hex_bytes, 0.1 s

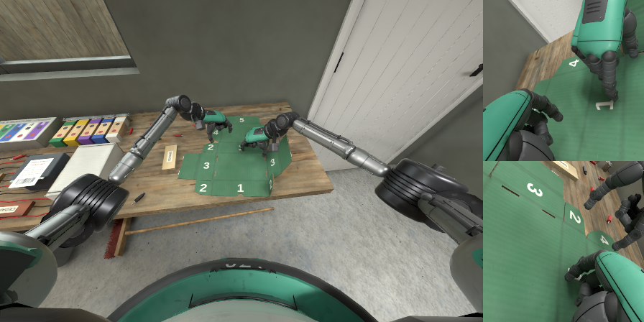R 51 518 455, 3 100 9, -94 0 34, 52, tips 15 2 125, 14 94 125, 6 44 72, -10 40 64, -21 40 58. L -87 470 506, 8 99 6, -82 10 -56, 51, tips 15 -2 124, 15 -92 125, 6 -44 74, -10 -40 66, -21 -39 60. Base. Head 1 50. Camera 534, 0 79 62, 100 0 0

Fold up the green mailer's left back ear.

8008008008008008009D48008288008007D58008008007E98018017ED7FD7FF7F280080080080080080078C800800800800800800800800800800800800800800800800800800800800
